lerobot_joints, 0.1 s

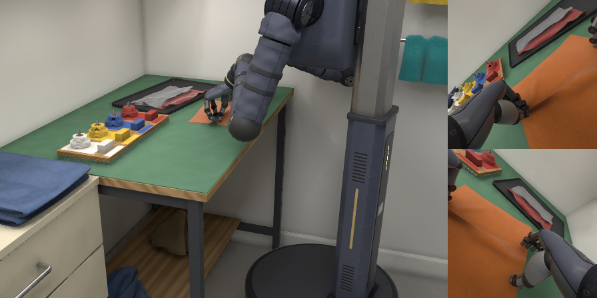R joints -1 26 -23 125 11 -77 22, 428 -158 28, 0 0 -100, 98 21 0, 69, tips 15 5 125, 21 89 126, 4 90 125, -13 88 122, -28 90 109. L joints 12 16 -55 120 -16 -99 65, 397 53 19, 1 0 -100, -98 -22 -1, 0, tips 14 -39 126, 21 -51 126, 3 -50 126, -13 -47 121, -28 -49 109. Torso joints 726. Base. Camera -512 1481 596, 49 -79 -38, -85 -53 0
{"right_j1.pos": -0.8, "right_j2.pos": 25.7, "right_j3.pos": -23.4, "right_j4.pos": 125.2, "right_j5.pos": 10.8, "right_j6.pos": -77.1, "right_j7.pos": 22.2, "right_grip.pos": 72, "right_thumb_x.pos": 15.1, "right_thumb_y.pos": 5.4, "right_thumb_z.pos": 124.7, "right_index_x.pos": 20.9, "right_index_y.pos": 89.3, "right_index_z.pos": 125.5, "right_middle_x.pos": 4.3, "right_middle_y.pos": 89.8, "right_middle_z.pos": 125.3, "right_ring_x.pos": -12.5, "right_ring_y.pos": 88.2, "right_ring_z.pos": 122.0, "right_little_x.pos": -27.7, "right_little_y.pos": 90.0, "right_little_z.pos": 108.9, "left_j1.pos": 12.1, "left_j2.pos": 16.5, "left_j3.pos": -55.2, "left_j4.pos": 119.8, "left_j5.pos": -15.8, "left_j6.pos": -98.8, "left_j7.pos": 65.3, "left_grip.pos": 0, "left_thumb_x.pos": 14.0, "left_thumb_y.pos": -38.9, "left_thumb_z.pos": 125.5, "left_index_x.pos": 20.9, "left_index_y.pos": -51.1, "left_index_z.pos": 125.8, "left_middle_x.pos": 3.3, "left_middle_y.pos": -50.0, "left_middle_z.pos": 125.9, "left_ring_x.pos": -12.7, "left_ring_y.pos": -47.3, "left_ring_z.pos": 121.4, "left_little_x.pos": -27.9, "left_little_y.pos": -48.7, "left_little_z.pos": 109.2, "t1.pos": 726.3, "forward.pos": 0.0, "left.pos": 0.0, "turn_left.pos": 0.0}

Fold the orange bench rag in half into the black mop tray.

{"right_j1.pos": -0.3, "right_j2.pos": 25.5, "right_j3.pos": -23.5, "right_j4.pos": 124.7, "right_j5.pos": 10.9, "right_j6.pos": -77.1, "right_j7.pos": 22.0, "right_grip.pos": 64, "right_thumb_x.pos": 15.1, "right_thumb_y.pos": 8.8, "right_thumb_z.pos": 124.7, "right_index_x.pos": 20.9, "right_index_y.pos": 85.2, "right_index_z.pos": 125.5, "right_middle_x.pos": 4.3, "right_middle_y.pos": 84.8, "right_middle_z.pos": 125.3, "right_ring_x.pos": -12.5, "right_ring_y.pos": 84.2, "right_ring_z.pos": 122.0, "right_little_x.pos": -27.7, "right_little_y.pos": 85.3, "right_little_z.pos": 108.9, "left_j1.pos": 12.0, "left_j2.pos": 16.5, "left_j3.pos": -55.2, "left_j4.pos": 119.8, "left_j5.pos": -15.8, "left_j6.pos": -98.7, "left_j7.pos": 65.3, "left_grip.pos": 0, "left_thumb_x.pos": 16.4, "left_thumb_y.pos": -59.0, "left_thumb_z.pos": 118.5, "left_index_x.pos": 19.9, "left_index_y.pos": -40.5, "left_index_z.pos": 122.2, "left_middle_x.pos": 3.9, "left_middle_y.pos": -45.4, "left_middle_z.pos": 123.7, "left_ring_x.pos": -12.7, "left_ring_y.pos": -47.2, "left_ring_z.pos": 121.4, "left_little_x.pos": -27.9, "left_little_y.pos": -48.7, "left_little_z.pos": 109.2, "t1.pos": 726.3, "forward.pos": 0.0, "left.pos": 0.0, "turn_left.pos": 0.0}
